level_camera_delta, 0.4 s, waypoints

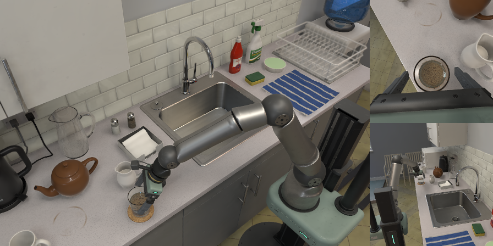R -154 984 665, -50 86 -9, -17 0 99, 110. Base. Camera 1983, 0 68 73, 100 -1 0

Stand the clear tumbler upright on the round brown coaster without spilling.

R535424507500500499500 B500500500
